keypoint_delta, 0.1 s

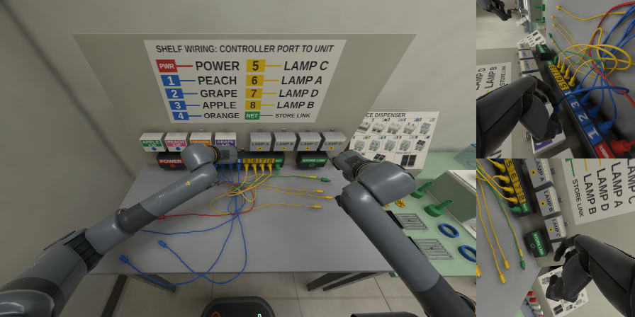R 364 411 351, 52 81 28, -25 -17 95, 16, tips 17 24 108, 26 68 109, 6 44 75, -13 40 67. L -53 463 488, -18 62 77, -98 -9 -16, 1, tips 16 -33 107, 25 -56 109, 6 -45 63, -14 -43 56. Base. Camera 622, 0 70 71, 100 0 0

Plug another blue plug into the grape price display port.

R500500500501501496499499504t500500500m500500499r500500499 L499494508507503499498502497t503490495i499508495m500500499r500500500 B500500500
